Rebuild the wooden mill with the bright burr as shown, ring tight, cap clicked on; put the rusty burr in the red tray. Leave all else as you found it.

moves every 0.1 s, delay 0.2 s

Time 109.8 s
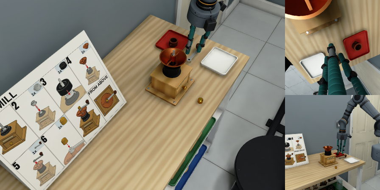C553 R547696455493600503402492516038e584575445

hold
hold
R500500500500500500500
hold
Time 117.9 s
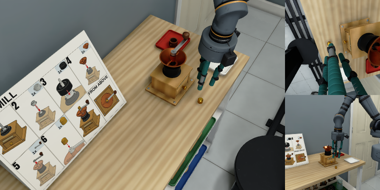C553 R552692405496600500400496509038e583569413

R501507501
hold
hold
R499501500
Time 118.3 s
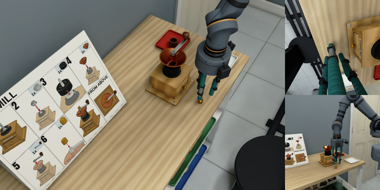C553 R553699405499600500400499509038e579572412

R497509499
R496517499501500499500
R497519499
R498517499
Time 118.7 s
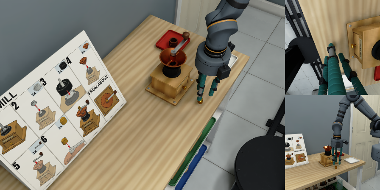C553 R552701405499600500400499509038e576575411

R499513500
R500509500499500500489
R500506500
hold
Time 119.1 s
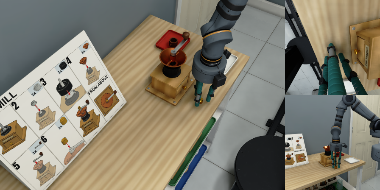C553 R551708405500600500400500509038e572580410

R500501500
hold
R500500500500500500482
hold
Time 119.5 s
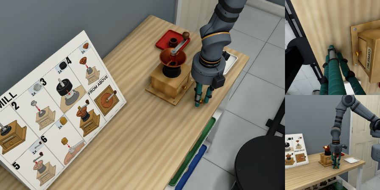C553 R551709405500600500400500509027e571581411

R500500500
hold
hold
hold
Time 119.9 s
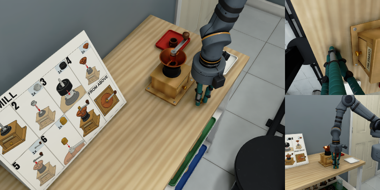C553 R551709405500600500400500509018e572581411

hold
hold
R500491500
R500479501
R499465501
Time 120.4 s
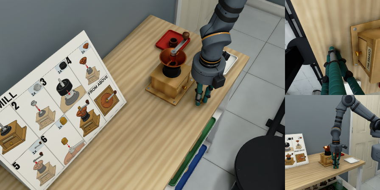C553 R551709405500600500400500509018e572580411

R498455501
R494449504
R489447508
R482449512
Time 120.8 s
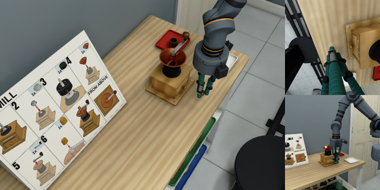C553 R551693405500600499400500509018e583568414

R476452516
R471458520
R466463523501500500500
R463470525
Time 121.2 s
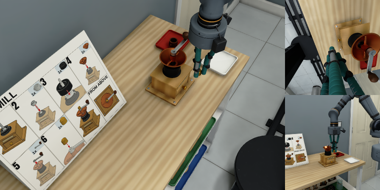C553 R543671411500600499400500509018e590563419

R464478525
R473489519
R483499512
R492506506
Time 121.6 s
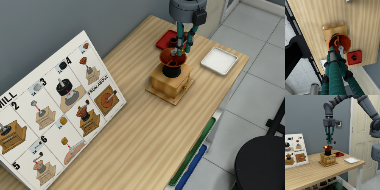C553 R528659422500600500400500509018e583566423

R497508502
R499506500
hold
hold
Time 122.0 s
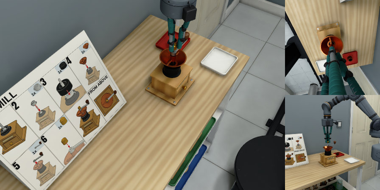C553 R525661424500600500400500509018e581568423

hold
R500502500
R500504500
R500506500
R500506500
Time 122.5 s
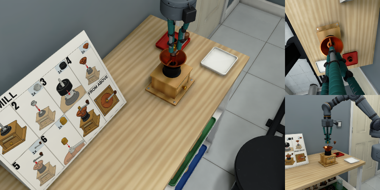C553 R525662424500600500400500509018e581568423

R501505500
R500505500
R500506500
R500508500
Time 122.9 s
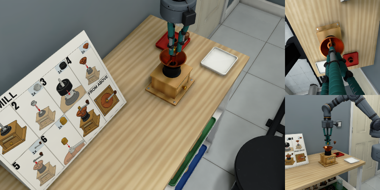C553 R526664424500600500400500509018e580569423

hold
hold
R499505500
R499502500
R499500500
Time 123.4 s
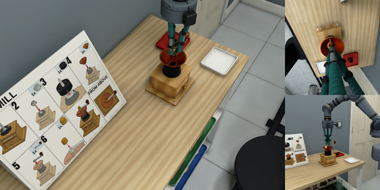C553 R526664424499600500400499509018e580569423

R499498500
hold
hold
R500500500
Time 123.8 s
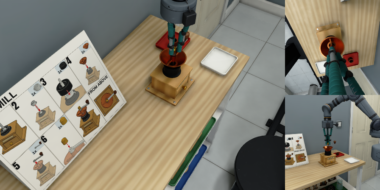C553 R526664424500600500400500509018e580569423

hold
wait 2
R500500500500500500514
hold
hold
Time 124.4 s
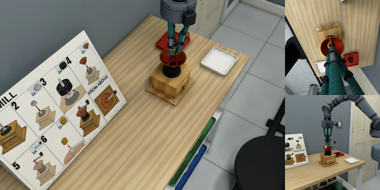C553 R526664424500600500400500509018e580569423

hold
R500499500500500500540
R500490500500500500540
R500477500500500500540
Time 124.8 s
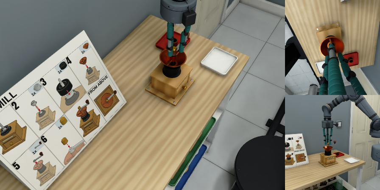C553 R526664424500600500400500509033e580569423

R503466499500500503540
R508461500500500507539
R515465500500500514500
R519473500500500521500
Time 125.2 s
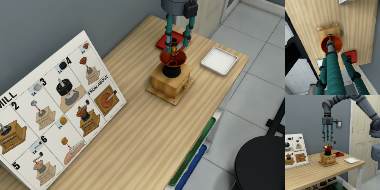C553 R526653424496600500400496509064e588563423

R522478501500500524500
R523481500499500523500
R521484500499500517500
R518487500500500510500
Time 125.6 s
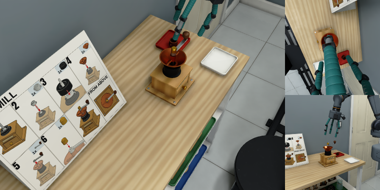C553 R535642424465594501407466509090e619553427

R511493500
R504498500500500500500
R500501500
hold
